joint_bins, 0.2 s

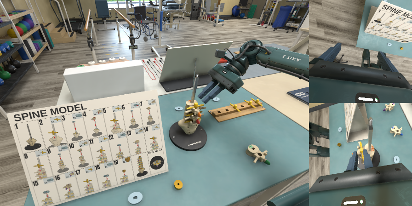R joints 98 72 -100 84 -43 81 -84, 462 -329 216, 0 70 -71, 100 1 0, 18. L joints 148 60 -118 108 -57 105 -135, 361 298 380, 0 0 -100, 0 -100 0, 110. Torso joints 324. Base. Head -18 38. Camera 111 -27 525, 75 -24 -62, -31 -95 0

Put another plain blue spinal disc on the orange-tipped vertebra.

130 129 130 125 128 134 128 41 128 128 128 128 128 128 128 255 128 128 128 128 128 128
